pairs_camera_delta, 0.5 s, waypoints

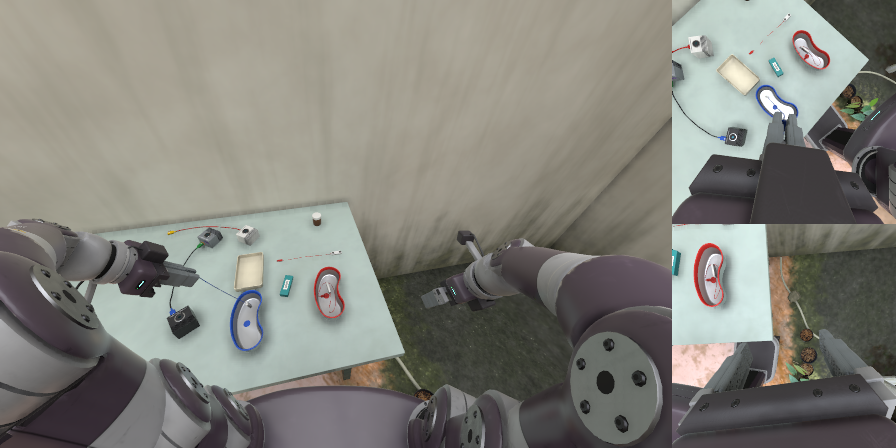R 258 163 556, -9 45 89, 95 -23 21, 94. L -311 112 506, 37 36 86, 69 52 -51, 8. Base. Camera 1577, 0 -73 -69

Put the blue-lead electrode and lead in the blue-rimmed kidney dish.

L: position x=+9 y=+73 z=+39 rotation rx=-2.0 ry=+0.0 rz=+1.9 grip=-8 | base forward=+0 left=+0 turn_left=+0.0
